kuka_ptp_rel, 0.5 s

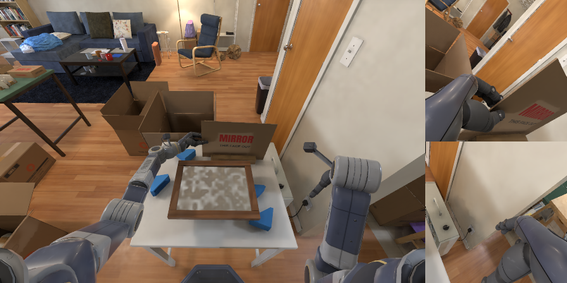R joints 50 20 -33 128 -12 -114 34, 377 -371 225, 5 2 -100, 55 -84 1, 96, tips 15 -12 123, 23 106 124, 6 106 125, -10 40 67, -22 39 60. L joints 11 44 -22 29 111 -54 -24, 666 34 140, -4 -99 -15, -100 4 0, 0, tips 17 -41 124, 27 -52 125, 8 -53 125, -10 -40 58, -21 -41 52. Torso joints 605. Base. Head 0 46. Camera 114 -1 707, 70 0 -72, 0 -100 0

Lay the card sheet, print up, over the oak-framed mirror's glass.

R: PTP_REL {A1 -20.32, A2 -1.18, A3 29.82, A4 2.45, A5 -4.49, A6 -0.79, A7 -18.05}
L: PTP_REL {A1 5.76, A2 -0.19, A3 -14.03, A4 20.26, A5 -14.32, A6 9.72, A7 22.77}
L: SET_thumb({thumb_x 0.4, thumb_y -1.0, thumb_z -0.3})
L: SET_ring({ring_x -0.8, ring_y -2.4, ring_z -2.2})
